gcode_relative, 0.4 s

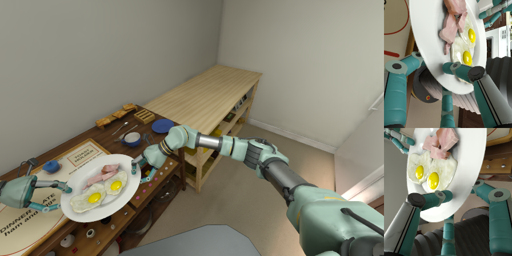R 487 107 142, -7 83 -55, 5 -55 -84, 26, tips 0 0 142, 26 17 147, -26 17 147. L 468 329 146, 7 -84 -54, 5 -54 84, 27, tips 0 -1 143, 26 -17 147, -26 -17 147. Base. Head -15 40. Camera 102 -21 652, 74 -21 -64, -27 -96 0

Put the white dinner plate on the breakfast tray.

T1 G91 G1 X1.6 Y0.3 Z-0.8 A-0.1 B0.2 C0.0 S24.2
T2 G91 G1 X1.5 Y0.3 Z-0.8 A-0.1 B0.2 C0.0 S25.1
M100 (base) 69.2 -13.5 9.9
